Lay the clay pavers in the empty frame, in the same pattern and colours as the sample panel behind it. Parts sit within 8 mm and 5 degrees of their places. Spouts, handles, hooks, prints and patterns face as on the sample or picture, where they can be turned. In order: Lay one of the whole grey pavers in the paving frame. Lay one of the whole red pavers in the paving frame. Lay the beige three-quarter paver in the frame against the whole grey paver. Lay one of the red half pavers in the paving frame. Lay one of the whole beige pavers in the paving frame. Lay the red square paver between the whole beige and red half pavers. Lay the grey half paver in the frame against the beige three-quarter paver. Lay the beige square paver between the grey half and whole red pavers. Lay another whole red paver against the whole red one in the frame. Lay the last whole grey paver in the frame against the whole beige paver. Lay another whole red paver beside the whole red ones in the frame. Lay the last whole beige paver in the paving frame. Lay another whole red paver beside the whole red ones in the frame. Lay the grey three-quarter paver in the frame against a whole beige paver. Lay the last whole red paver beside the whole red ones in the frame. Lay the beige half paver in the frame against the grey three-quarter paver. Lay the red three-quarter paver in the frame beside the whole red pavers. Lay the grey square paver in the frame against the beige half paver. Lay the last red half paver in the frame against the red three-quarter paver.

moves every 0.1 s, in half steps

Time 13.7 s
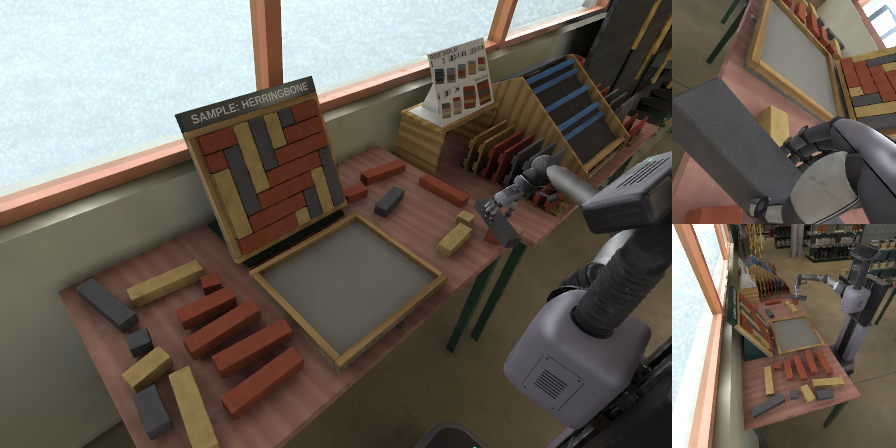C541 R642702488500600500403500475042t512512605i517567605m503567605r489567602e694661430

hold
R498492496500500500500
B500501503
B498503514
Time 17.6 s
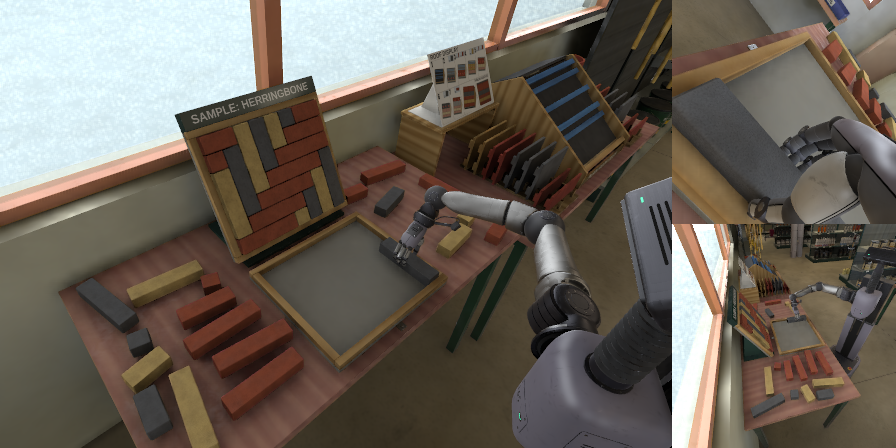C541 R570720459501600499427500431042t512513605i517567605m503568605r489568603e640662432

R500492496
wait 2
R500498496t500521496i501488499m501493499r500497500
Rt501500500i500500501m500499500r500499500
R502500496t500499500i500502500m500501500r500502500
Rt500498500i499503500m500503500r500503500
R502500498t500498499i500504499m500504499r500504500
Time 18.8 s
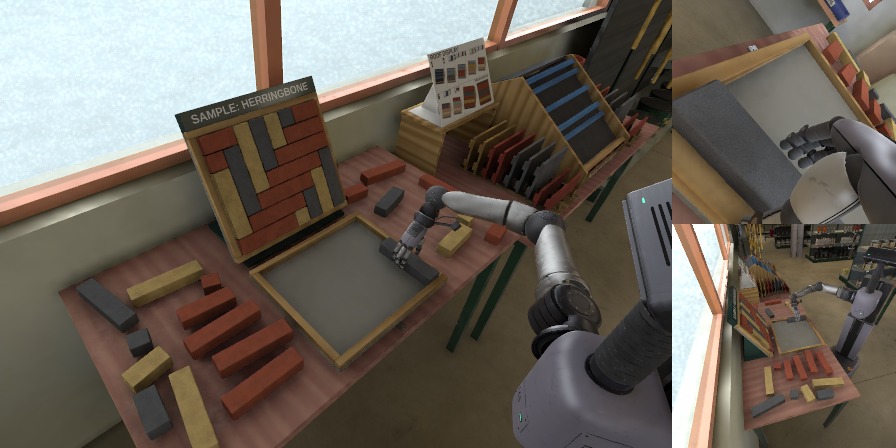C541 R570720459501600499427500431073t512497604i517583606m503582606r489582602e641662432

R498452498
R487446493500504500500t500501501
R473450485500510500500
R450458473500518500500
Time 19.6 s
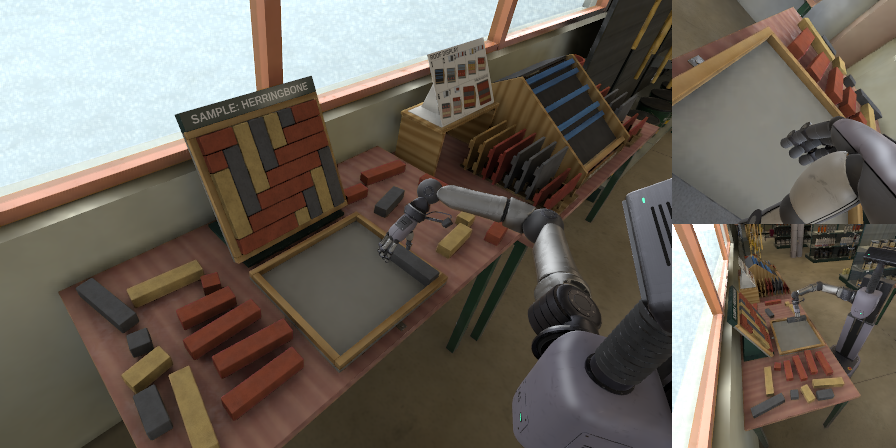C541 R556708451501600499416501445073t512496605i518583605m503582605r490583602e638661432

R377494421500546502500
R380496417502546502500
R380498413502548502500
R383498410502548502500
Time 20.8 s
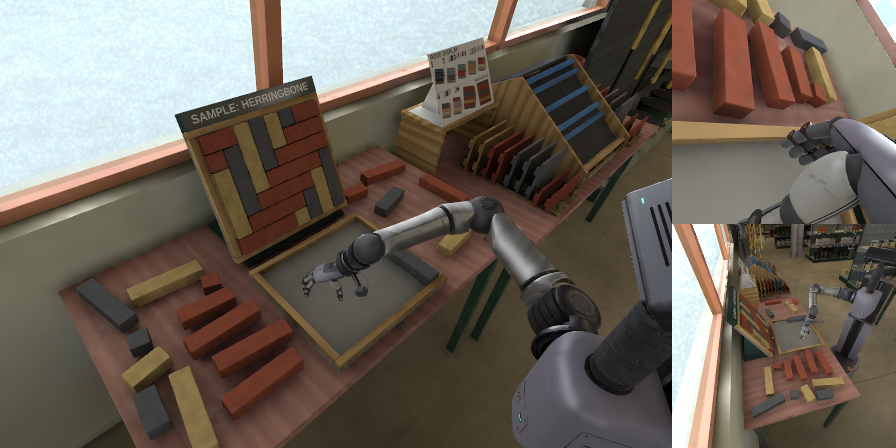C541 R505708411501600500401501516073t512496605i518583605m503582605r490583602e596651429

R411498382500550502500
R416498381500548502500e374492413
R418498377500548502500e378498399
R422500374500548502500e383504386
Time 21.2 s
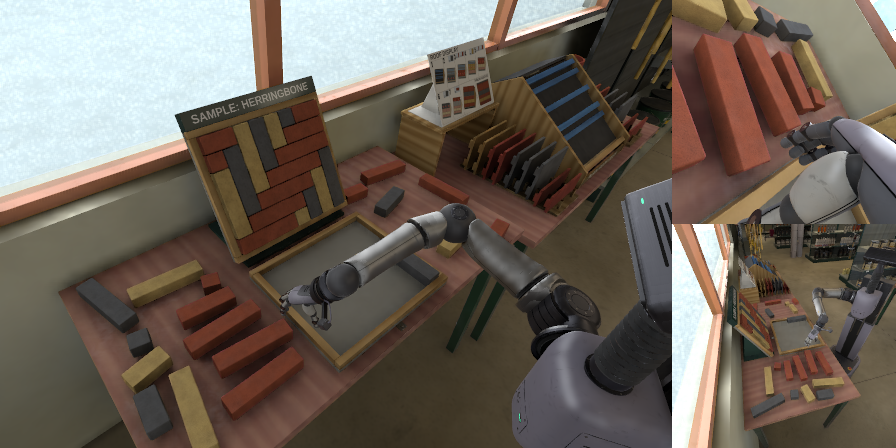C541 R489708391501600500410500544073t512496605i518583605m503582605r490583602e576649417

R426502374500548502500e390506372
R432506377502544502500e407512368
R441510385502540502500e421518367
R454512401500534502500e436526379
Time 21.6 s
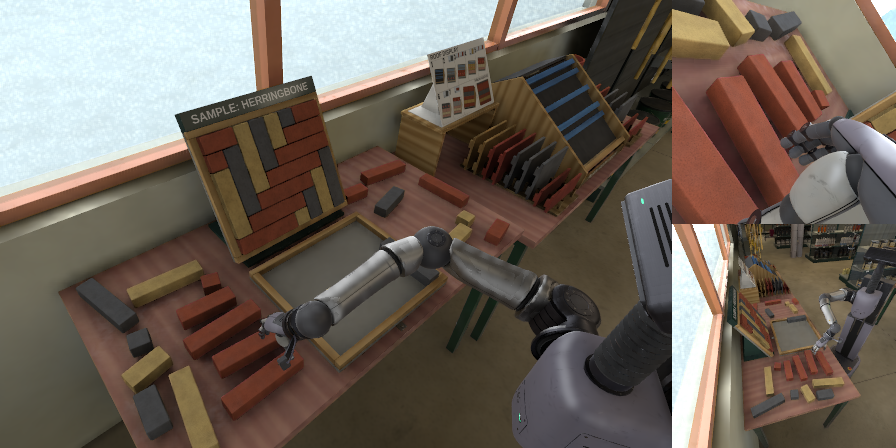C541 R478709372500600500423500564073t512496605i518583605m503582605r490583602e560651397

R464512420500528500500
R477510445500518500500
R487506467500510500500
R496502483
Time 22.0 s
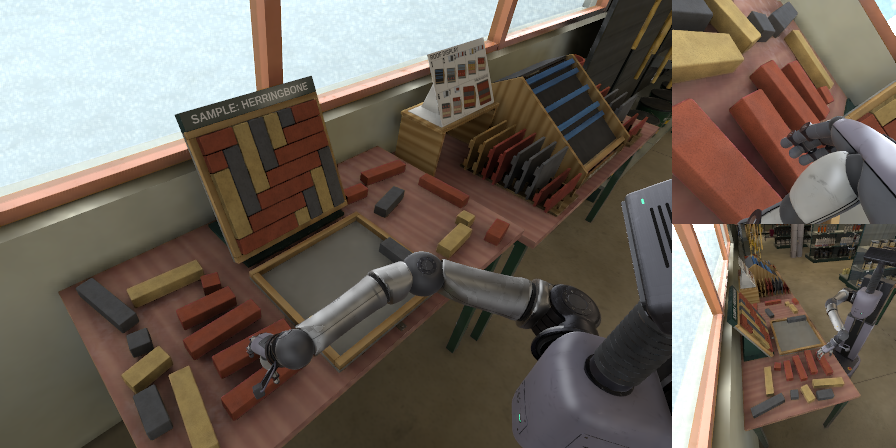C541 R473711362501600500432500573073t512496605i518583605m503582605r490583602e554654383

R499500492500502502500
hold
hold
hold
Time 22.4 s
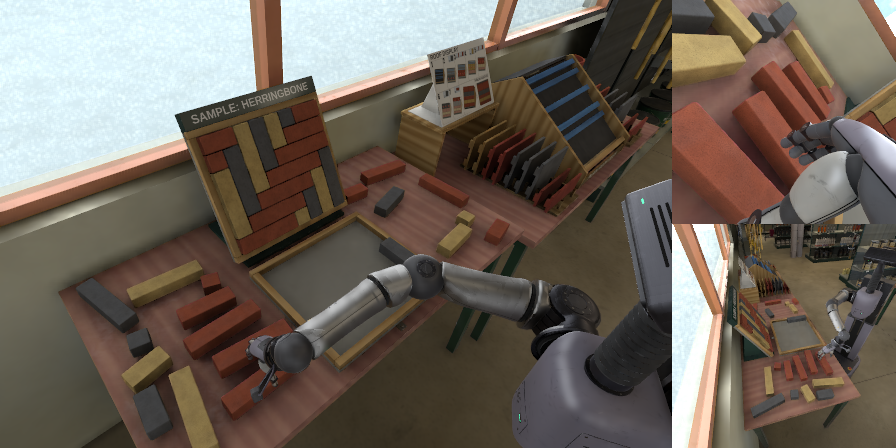C541 R473711361500600500433500574073t512496605i518583605m503582605r490583602e554654382

hold
hold
hold
R502500502
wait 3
R502498498
hold
hold
R500510498t500507500i500494501m501494501r500494500
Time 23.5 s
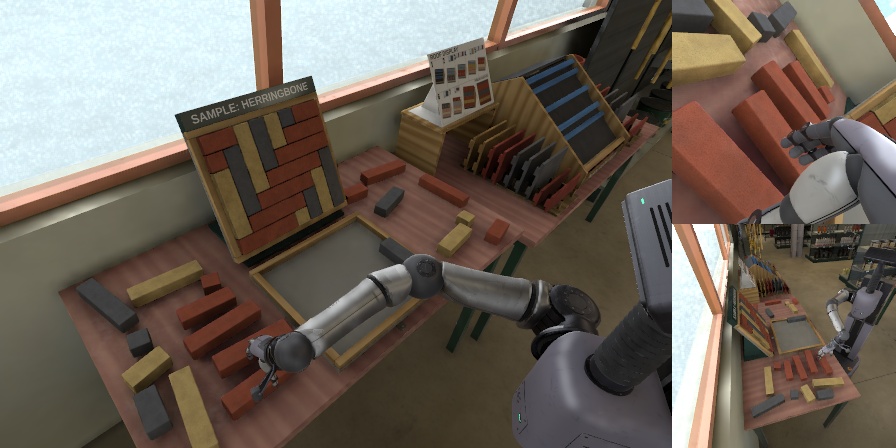C541 R473711362500600500433500574073t512496605i518582605m503582605r490583602e554654382

R498524496t500510500i500494501
R498542496i500495500r500494500
R500550496t500502500i500497500m500495500r500494500
R500550498t500501500i500498500m500496500
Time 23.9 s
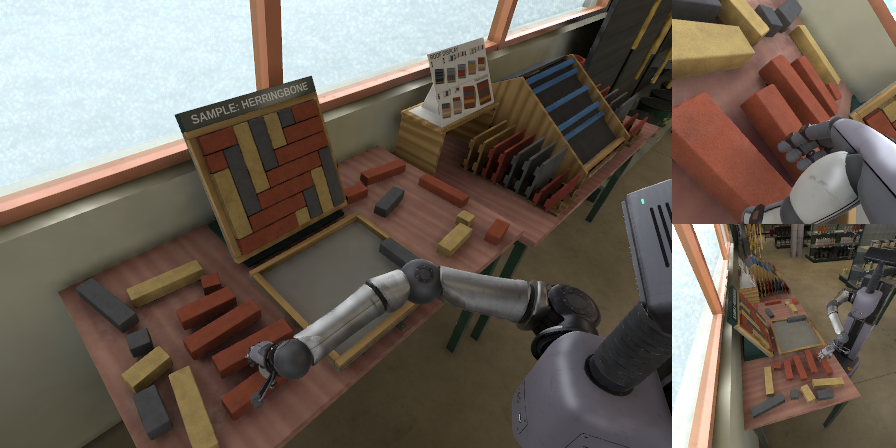C541 R472717361500600500433500574058t512505605i518576606m504575606r490575602e553657381

R502544498i500496500
R502532498
R502522498t500499500i500502500
Rt501509499i500497500m500496499
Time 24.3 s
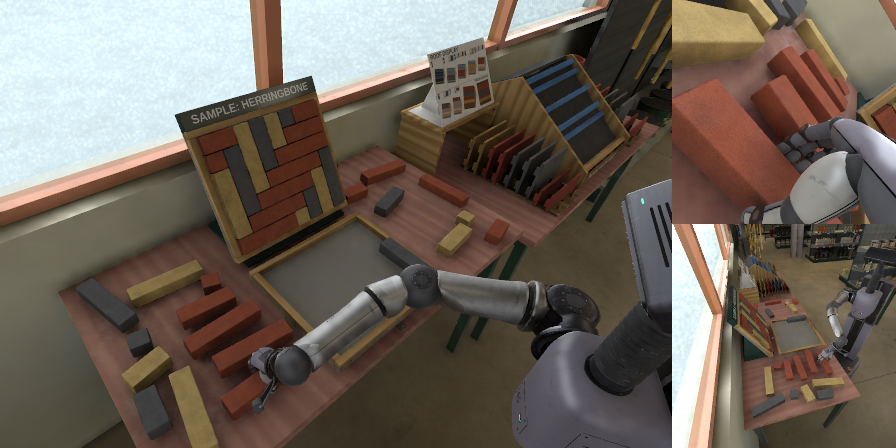C541 R472722361500600500433500574055t512505605i518573606m504573606r490573602e553660380

Rt500501500i500499500m500499500
Rt500511499i500493499m500496499
Rt500497500i500500499m500502500
Ri500501500
R500498498t500494500
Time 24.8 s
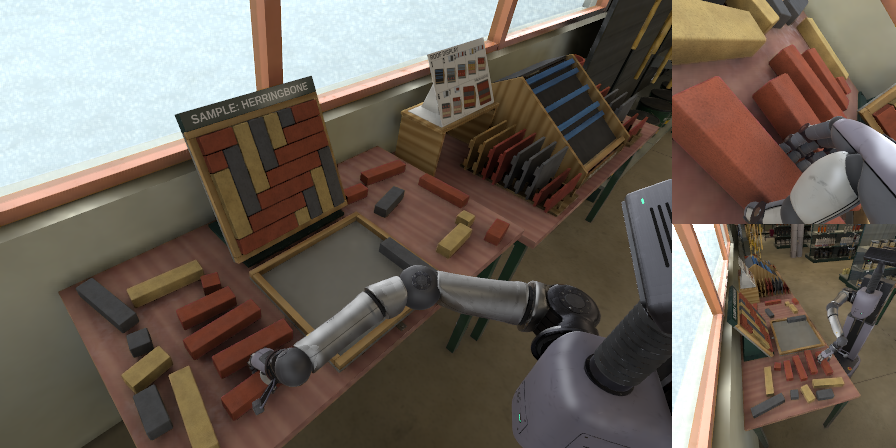C541 R472723361500600500433500574051t513508605i518572605m504572605r490573602e553660380

Rt500497500
hold
Rt500504500i500496500m500496500r500495500
Rt500505500m500495500
Ri500496500r500495500
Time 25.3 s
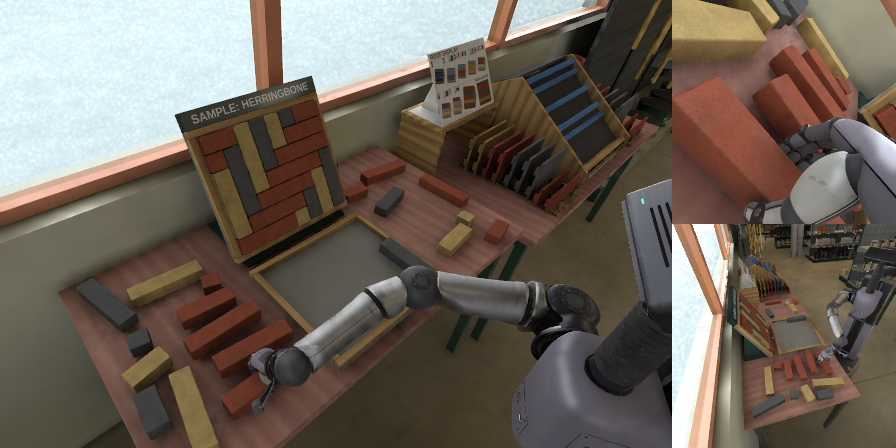C541 R472723361500600500433500574048t513509605i518570606m504570605r490569602e553660380

Rt500504500i500501500m499500500r500500501
Rt500499500i500501500
Rt501514498i500492499m500496499r500498500
Rt502529493i500483497m500491498r500496499
Rt503538487i499477495m501487497r500494499
Rr500494499
R502494500t504538486i499476495m500486497
R502488500r500494499
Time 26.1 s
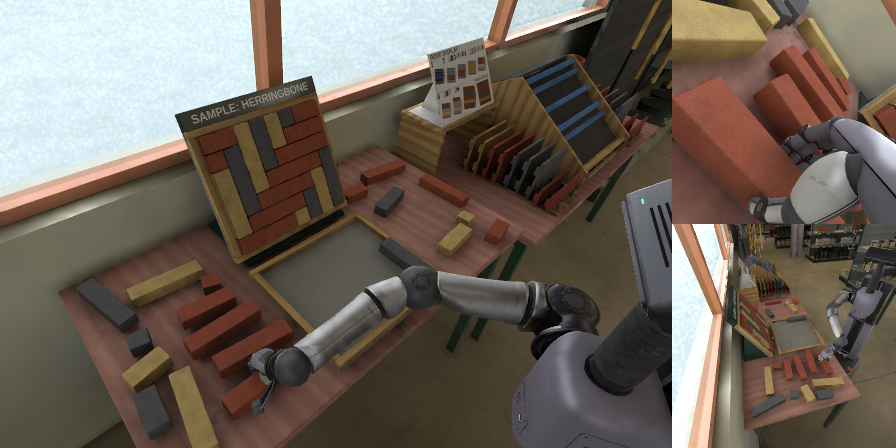C541 R472723361500600500432500574042t513513604i517568605m503569605r490569602e553660380

R502480500
R502468500e499492506
R502450498
R504432498
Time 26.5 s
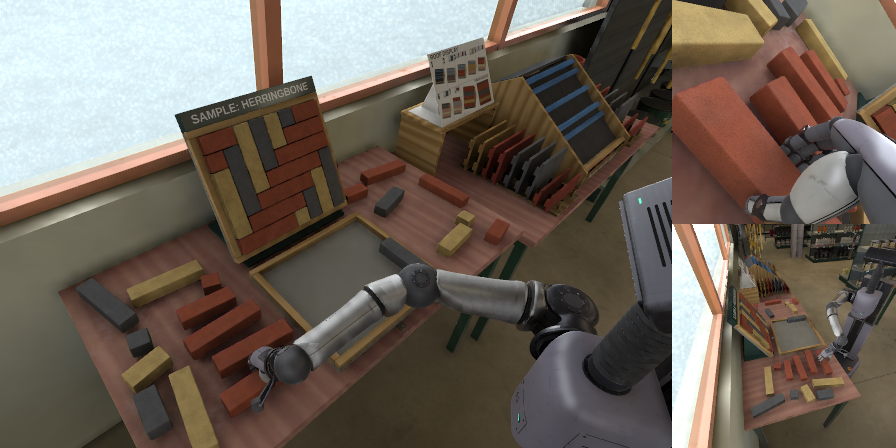C541 R472721361500600500433500574042t515513605i517568605m502568605r489568602e553659381

R511412507
R522404518t500538485m501487497r501495500
R541410536
R561422552e536454584
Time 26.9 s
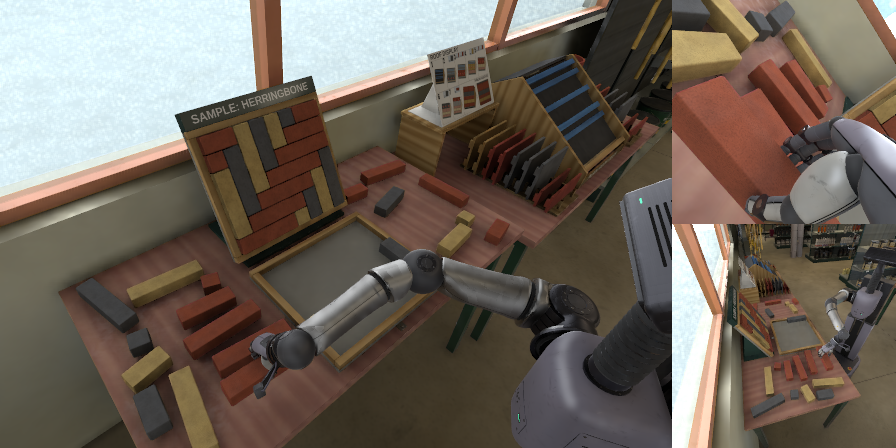C541 R474709363500600500433500574042t514513605i517568605m503568605r490568602e555651386

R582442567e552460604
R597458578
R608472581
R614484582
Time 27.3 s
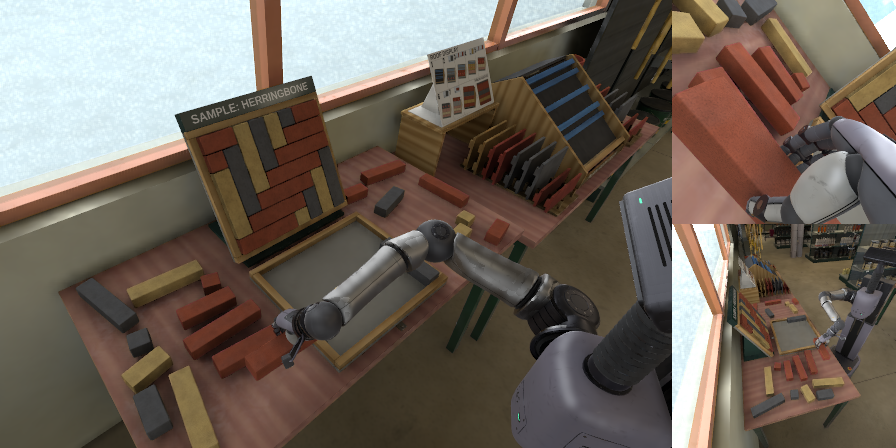C541 R485703373500600500433499574042t514513604i517568605m503568605r490568602e564646403

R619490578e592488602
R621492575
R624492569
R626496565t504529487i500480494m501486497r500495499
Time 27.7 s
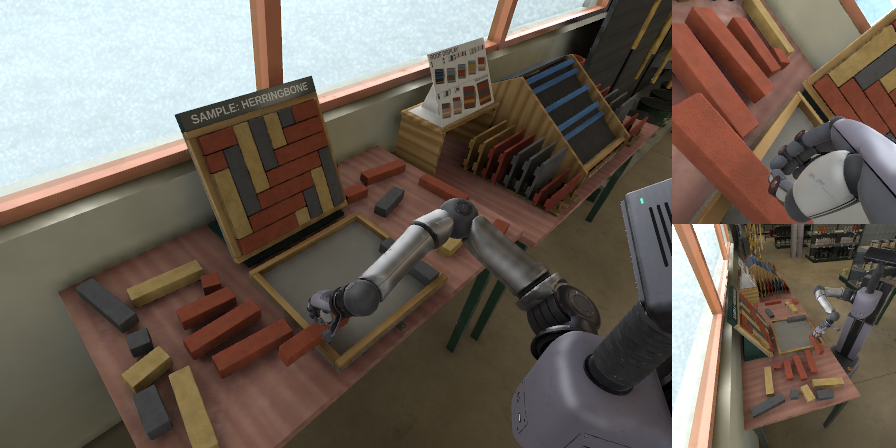C541 R503701386499600500433499574004t513538597i517551602m503559603r490563602e580644418

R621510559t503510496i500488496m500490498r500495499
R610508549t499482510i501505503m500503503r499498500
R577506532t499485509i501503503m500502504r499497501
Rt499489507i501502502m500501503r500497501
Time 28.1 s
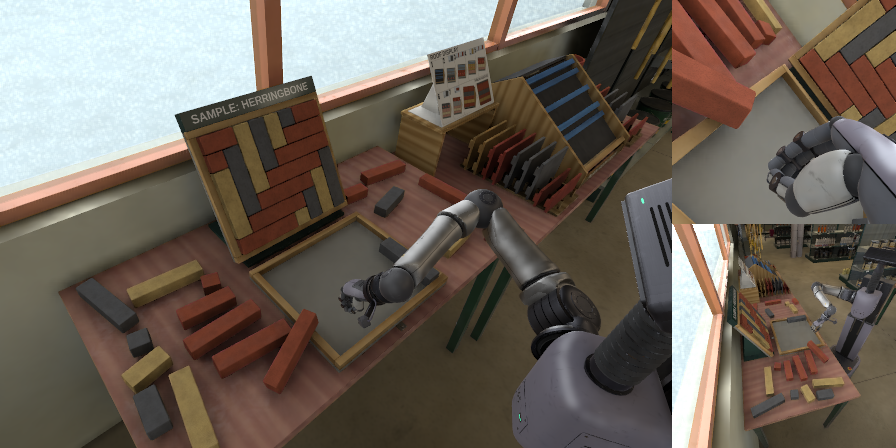C541 R523702396499600500433499574005t513535602i517551604m504554604r489559602e596645428

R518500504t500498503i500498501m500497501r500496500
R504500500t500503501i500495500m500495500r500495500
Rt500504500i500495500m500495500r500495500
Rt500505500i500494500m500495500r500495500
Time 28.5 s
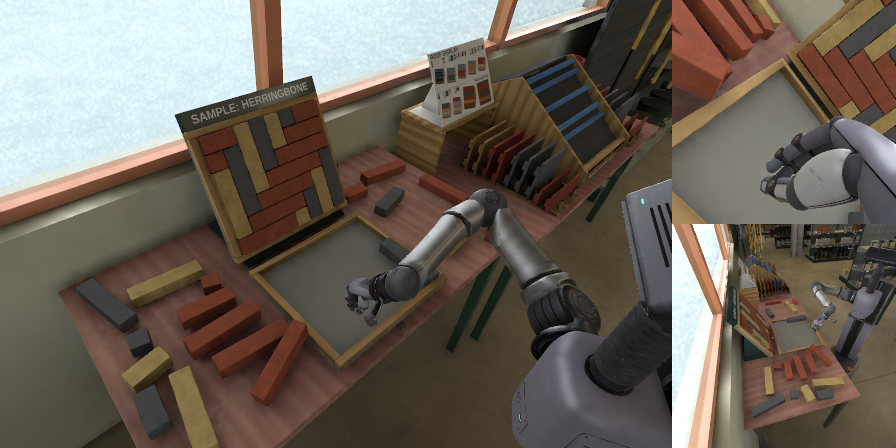C541 R525702397500600500433500574002t512534605i518548605m504549605r489554602e598645429

R496500498t500492500i500505500m500505500r500500501
R487506493500498500500t500482500i500515500m500513500r500510500
R471512487500494498500t500474500i500518500m500523500r500519500
R450514481502488496500t500472499i500526500m500523500r500524499
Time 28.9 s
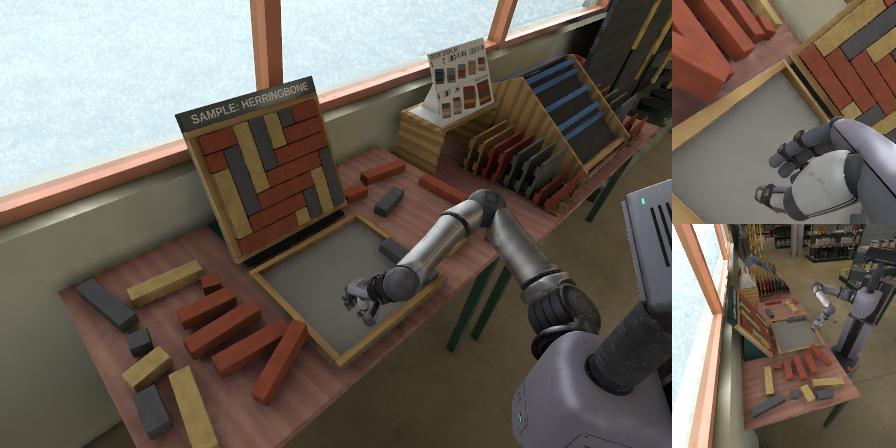C541 R524703396500600500432500573026t512521605i518558606m504559605r489561603e596645428

R426512472503484492500m500517500
R405510462505480490500t500489499m500511499
R392506453505476490500i500505499m500505500
R387502444505474490500r500501500e406502434
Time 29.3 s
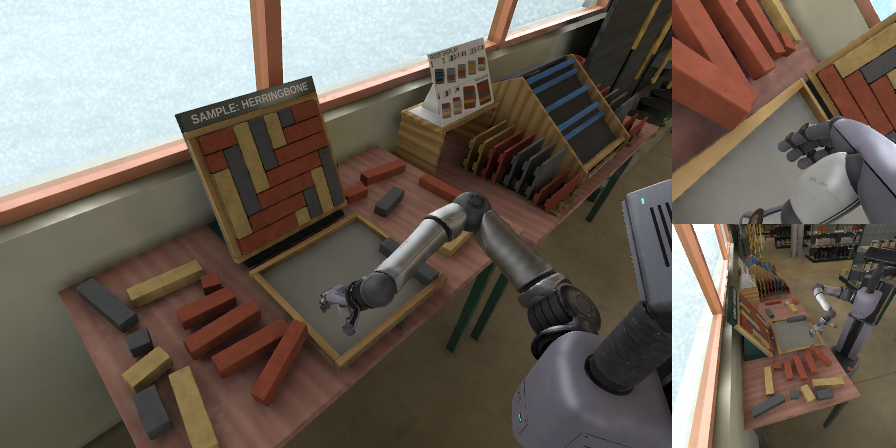C541 R511705392505600502425502566063t512502604i518577606m503577605r489578602e584644422

R388500436505474490500e407506426
R388498430505474490500e410510418
R393498425507474491500e415512411
R403500424507474493500
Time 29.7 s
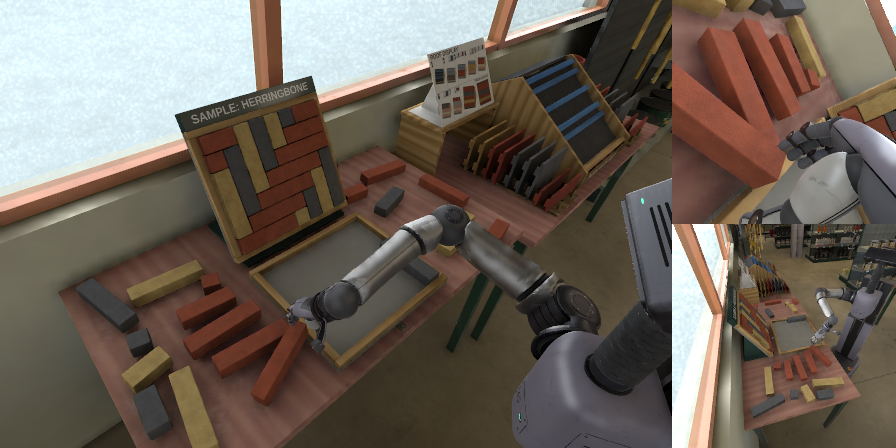C541 R496705384509599506418505557064t512501604i518578605m503578605r489578602e570645410

R415500427507478495500
R432500437505482494500
R449498449504486496500
R467498465502490498500
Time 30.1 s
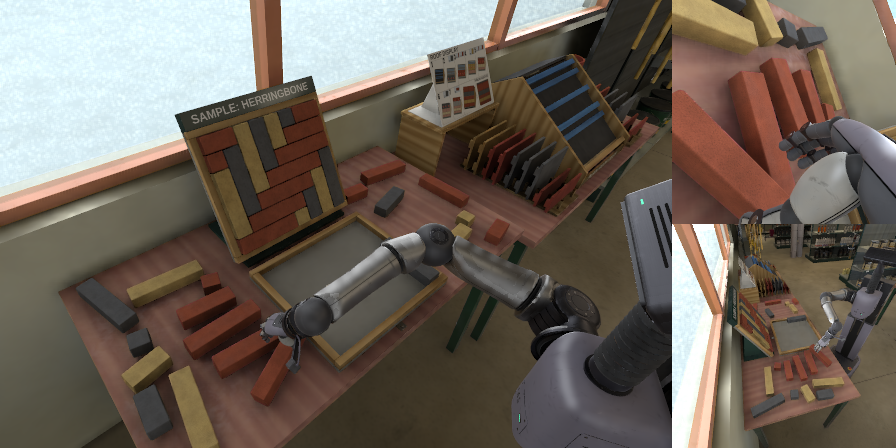C541 R481705372513599510412507546064t512501604i518578605m503578605r489578602e560647397

R482498478
hold
hold
R500498498
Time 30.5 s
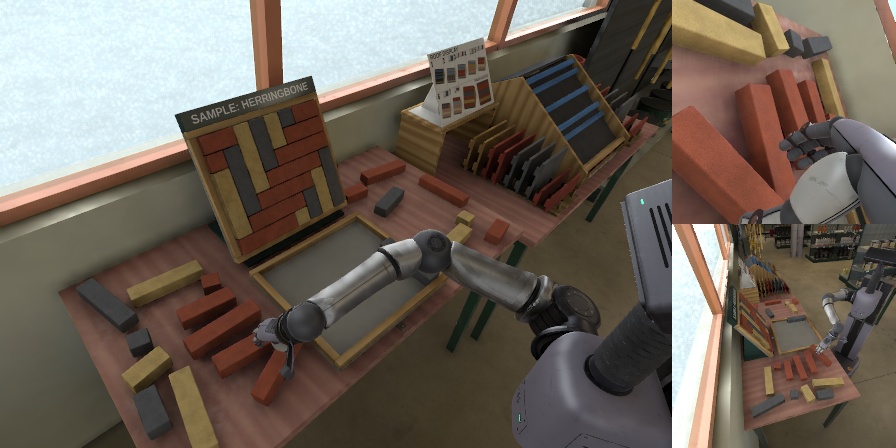C541 R479705370513599511410507544064t512501604i518578605m503578605r489578602e559647393

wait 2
R504514502t500507500i500494500m500494500r500494500
R506528505502500498500m500490500
R507548507t500507500i500494500m500495500r500494500
R509556507t500505500i500494500m500495500r500495500e499532508
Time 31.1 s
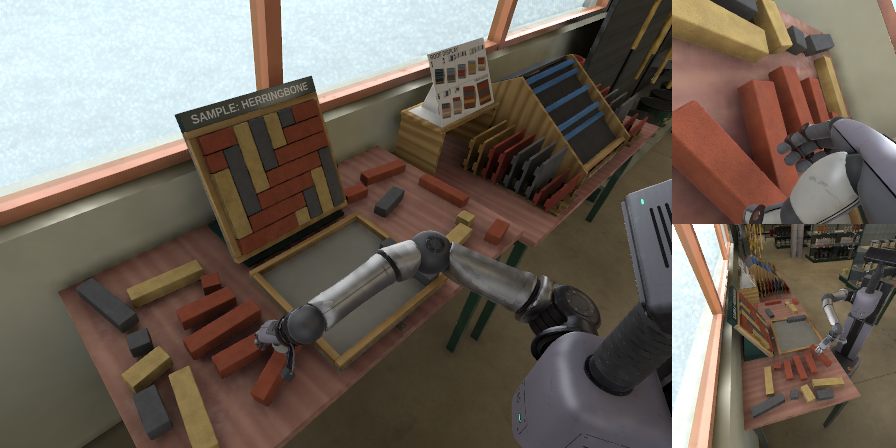C541 R479709370513598512410507544051t513507604i518572605m503570605r489573602e559648394

R510556505t500510500i500494500r500496500e499530508
R510548505t500502500i500497500
R506534503t501512499i500493500m500496499
R504522500t500497500i500500501m500499500
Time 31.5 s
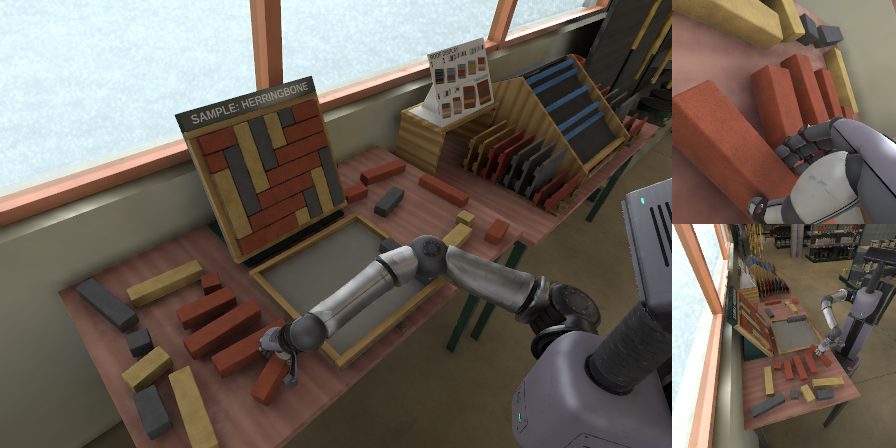C541 R480717371514598512410507544041t513514604i518567605m504568605r489569602e559653395

R502512500i500501500
hold
Rm500501500
R502498498
hold
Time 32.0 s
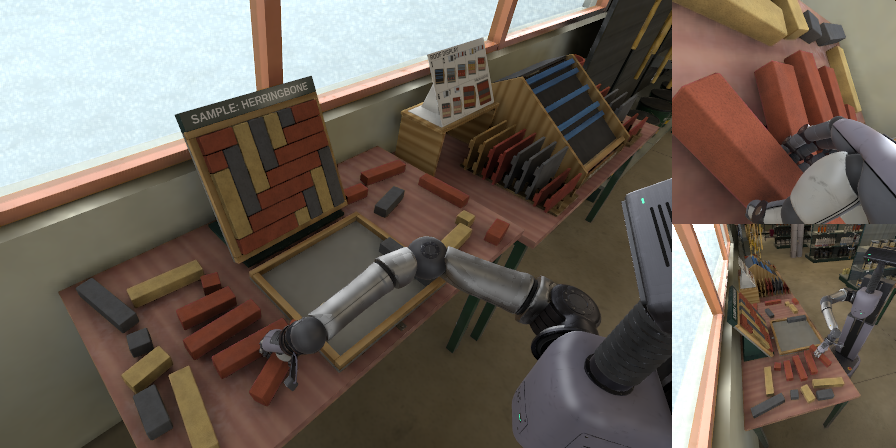C541 R481719372514598512410507544045t512511604i518568605m504568605r489569602e558653395

hold
Rt500505500i500496500m500496500r500496500
Ri500495500m500495500r500495500
Rt500505500i500495500m500495500r500495500
Rt500504500i500501500m500500499r500495500
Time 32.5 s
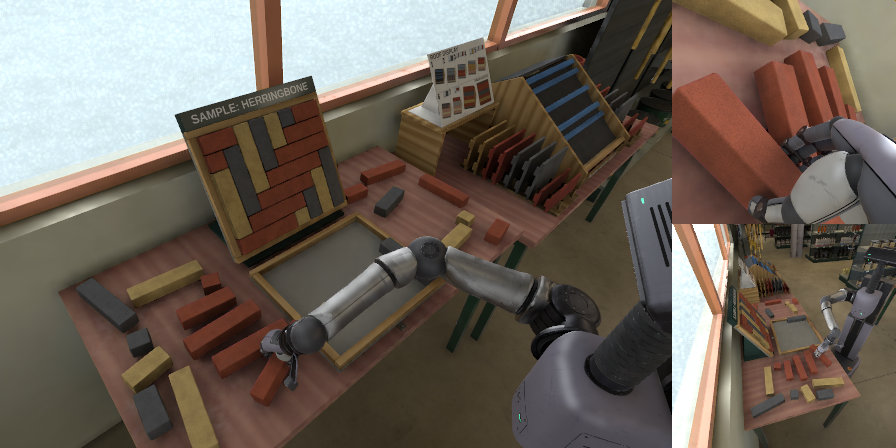C541 R481718372514598512410507544037t513514604i518564605m504564605r489564602e558653395

Rt500506500i500497500m500498500r500494500
Rt502521495i500489498m500494498r500498500
Rt503534488i499480495m500489497r500495499
Rt504537485i499479494m500489497r501494499
Rt504537484i499478493m500487496
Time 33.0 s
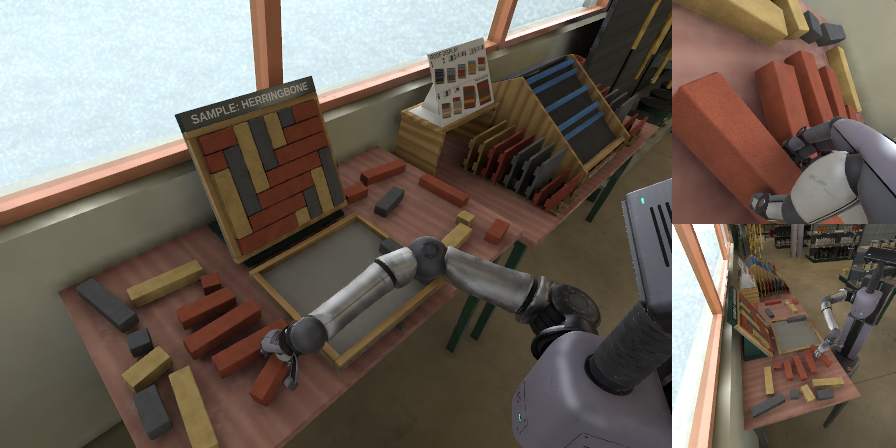C541 R481718371514598512410507544033t513517604i517563605m503563605r490563602e558653395

Ri500477493
hold
R502494498r500493499
R502490498
R502482496500500502500
R501474494501500508500
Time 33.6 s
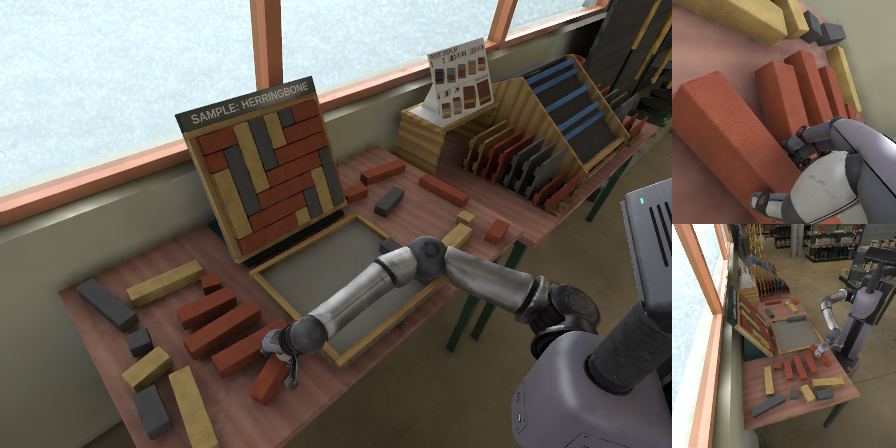C541 R481718372514598512410507544033t514517604i518563605m503563605r489563602e559653395

R501464486504500517500
R498460478509502527500t501537484r500493498
R499466470512502535500
R498470464514502542500e497494494
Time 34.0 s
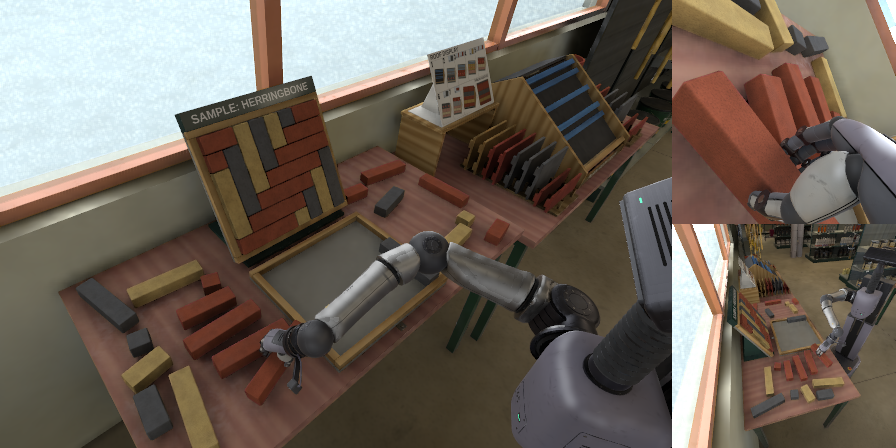C541 R480714369503599515411496545033t515517604i518563605m503562605r489561602e559650395

R500482464513502546500e495500491
R502494464513502548500
R507506471515502548500
R513514475515502548500t499538484m501488497
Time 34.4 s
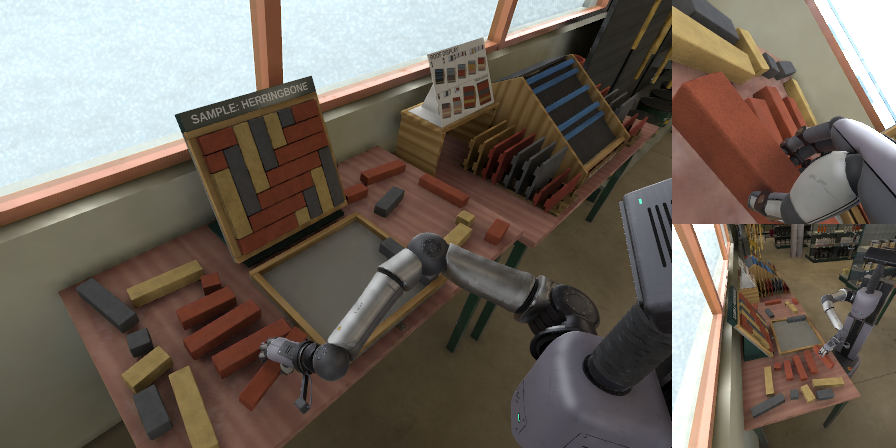C541 R479714365482596522414474545033t515517604i518562605m503562605r489561602e559650394

R516518482515502548500e488516479
R520522484515502548500e485512468
R521524488515500546500e484510462
R521524490514500544500e481510452
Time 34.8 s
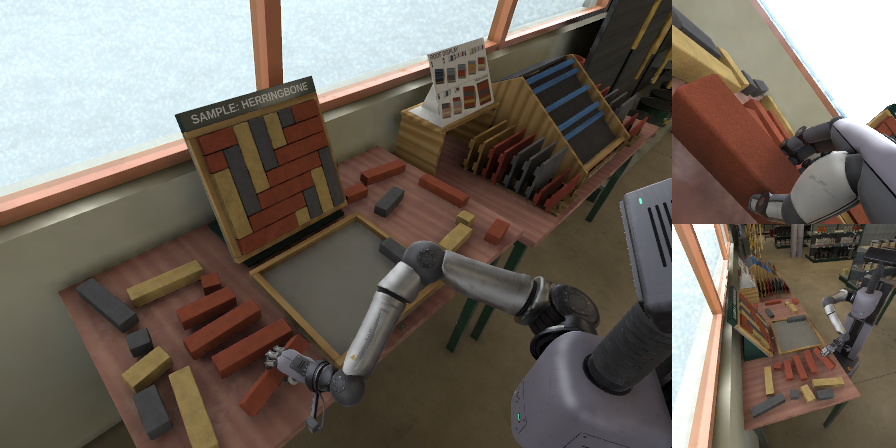C541 R480718363457585531426447542033t513516605i518561605m504561605r489561602e556653390

R519522492512500537500i499480494r501495499e483514454
R515516493509500529500e486512460
R511508495506500519500e491510473
Re495506487
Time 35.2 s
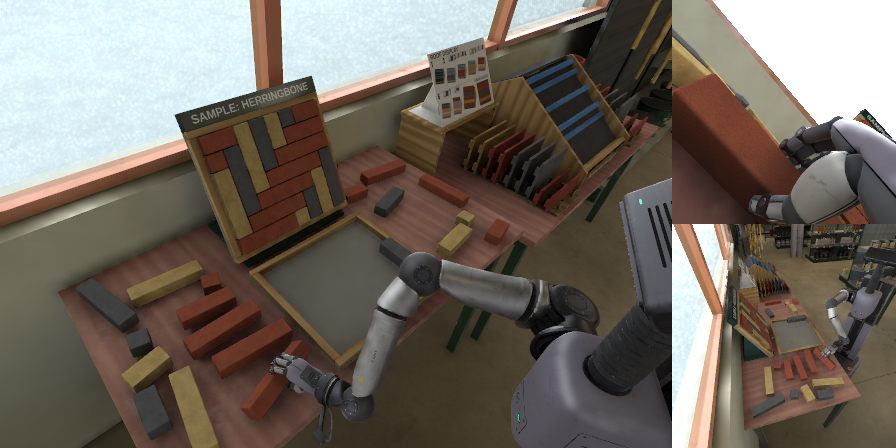C541 R482722362443574535437433538033t512515605i519561605m504561605r490562602e554655384

hold
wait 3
R502494498
hold
hold
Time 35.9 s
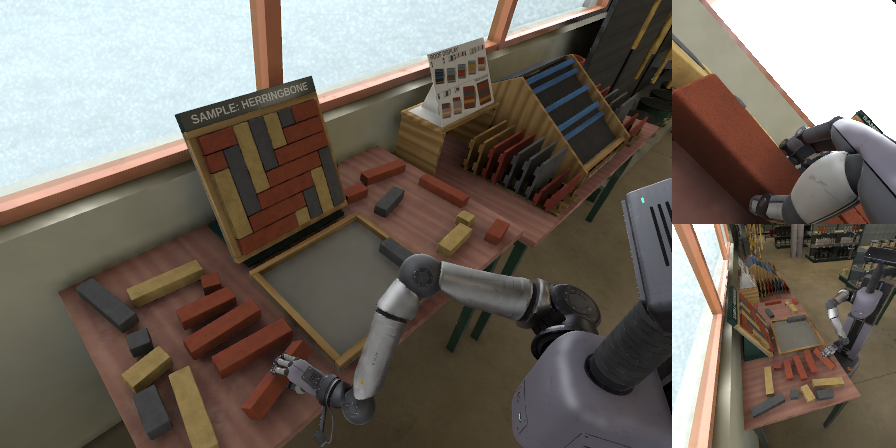C541 R482722362442573536438432538033t512515605i519561605m504561605r490562602e554655383

hold
R502498498t502534487i498483495m500491497r500495499
Rt500515497i499493499m500496499r500498500
Rt500499500i500501500m500501500r500501500
Rt500498500i501502500m500502500r500502500
Rt500498500i501503500m500503500r500504500
Rt500498499i501504500m500504500r500505500
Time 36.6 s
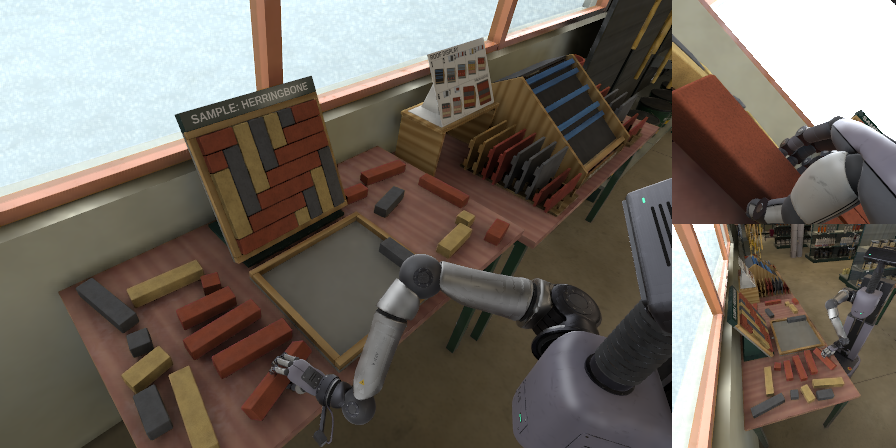C541 R482722362442573536438432538039t512511605i518563605m504563605r490564602e554655383

Rt500492499i500510500m500510500r500510500
Rt500489499i499511500m500510500r500510500
Rt500493500i499507500m500507500r500506500
Rt500499500
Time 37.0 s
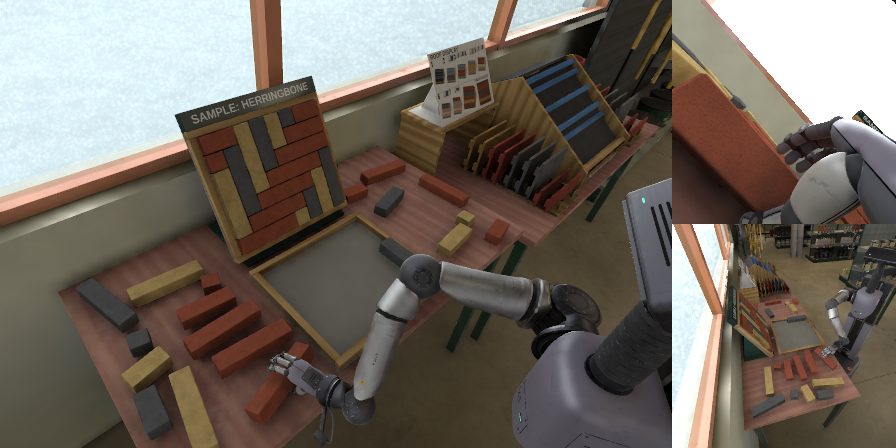C541 R482722362442573536437432538060t512500604i518573605m504573605r490574602e554655383

Rt500504501
Rt501505501
Rt501505501
Rt501506500
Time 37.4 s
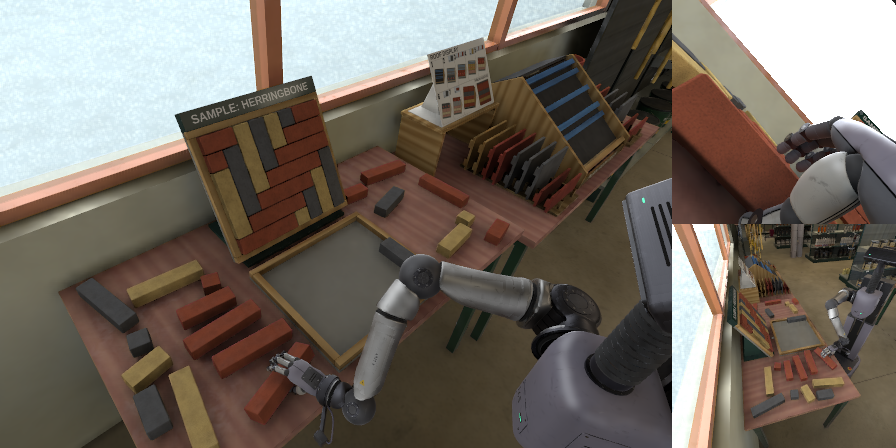C541 R482722362442573536438432538059t513501604i518573605m504574605r490574602e554655383

Rt500506500
Rt500506500
Rt500505500
R504500498t500505500
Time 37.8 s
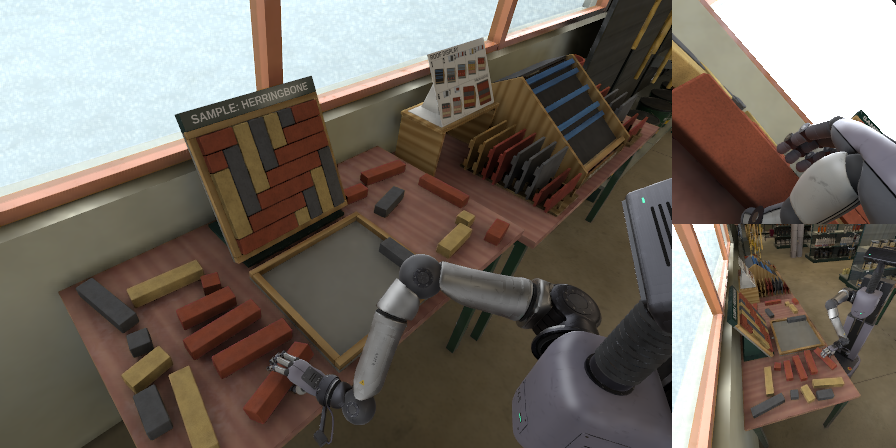C541 R482722362442573536438432538056t513505604i518573605m504574605r490574602e554655383

R509500495e499494494
R513502493e497490488
R517500490e496486481
R519498488e496484479
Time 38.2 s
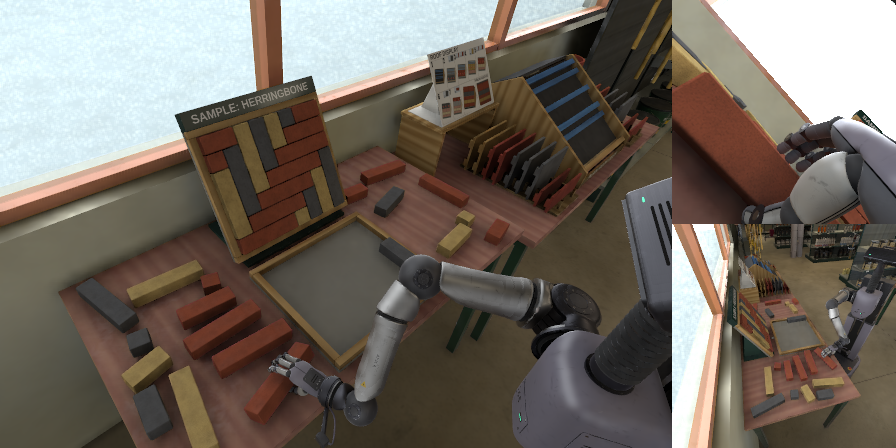C541 R483722361442573536438432538055t513506604i518573605m504574605r490574602e554654382

R522498486t500503500e496482478
R522494486498500500500e498480482
R519490488498500498500e499476486
R513484491493500489500t500501500e504466498
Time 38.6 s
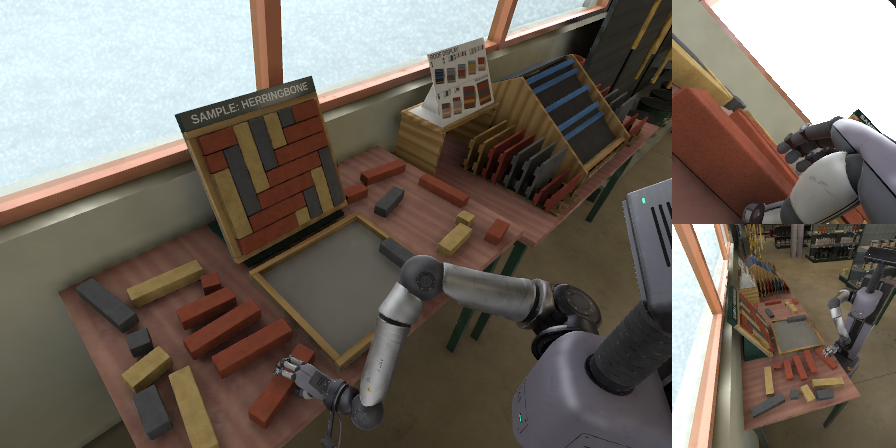C541 R486722359442573535438432538053t513508604i518573605m504574605r490574602e553651379

R506474497490502481500t500498500e509460513
R498464502483502472500t500497500
R493458505478500464500
R487454507474500459500
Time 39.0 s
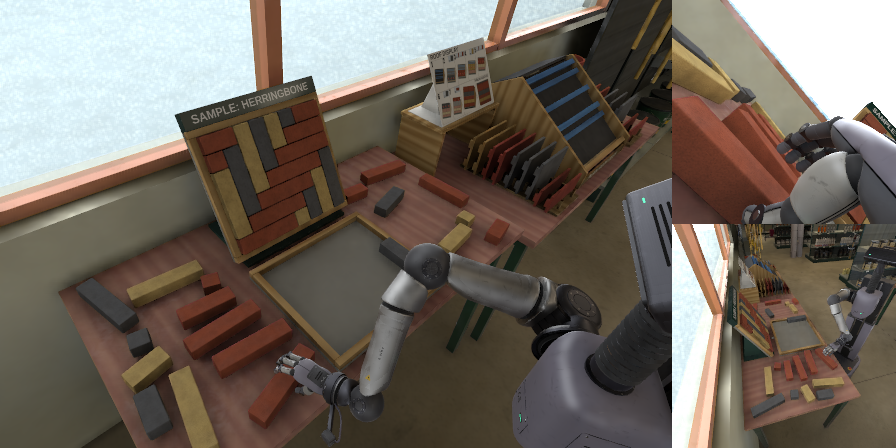C541 R487719359450580532432441543055t513506604i518573605m504574605r490574602e555644382

R485454507474500457500
R485458507472500455500
R485466507472498455500
R485476507470498455500
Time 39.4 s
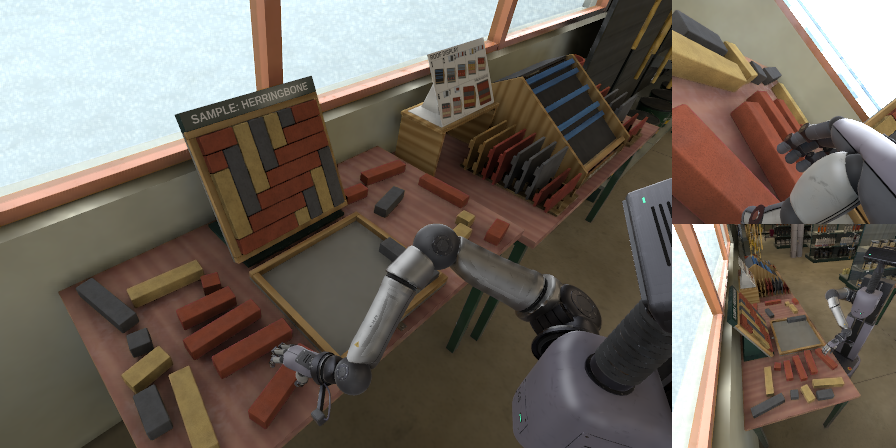C541 R486713360471594519421465550055t513505604i518573605m504574605r490574602e559638388

R485484507472498457500
R487492505474500461500
R492498503479500468500
R496500502486500478500
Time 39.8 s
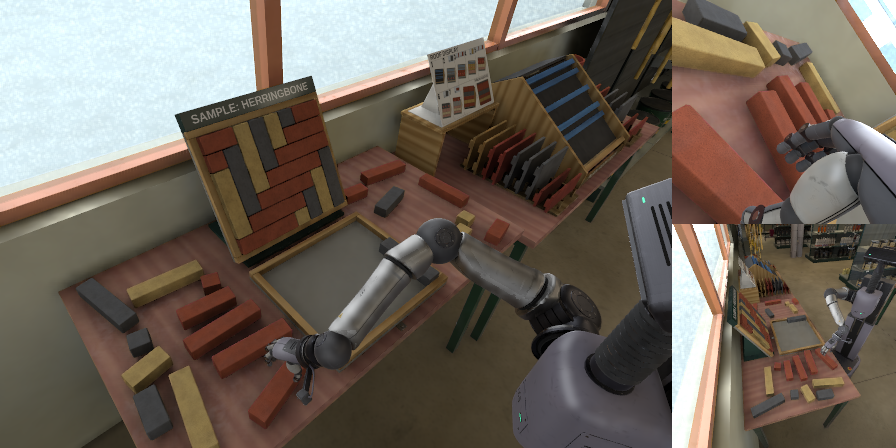C541 R484711361493600505415491552055t513505604i518573605m504574605r490574602e560638391

hold
hold
hold
hold
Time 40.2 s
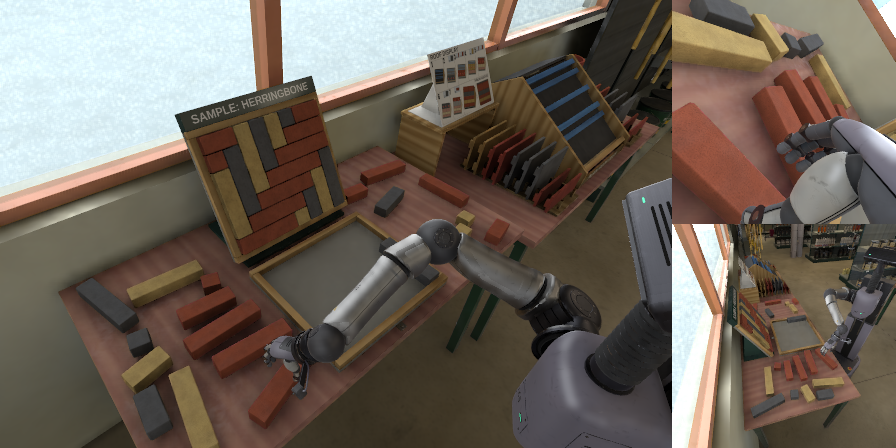C541 R484711361500600500415500552055t513505604i518573605m504574605r490574602e560638392

R500512498t500501500i500499500m500499500r500499500e498514504
R500526498500498500500
R500544498
R500552498
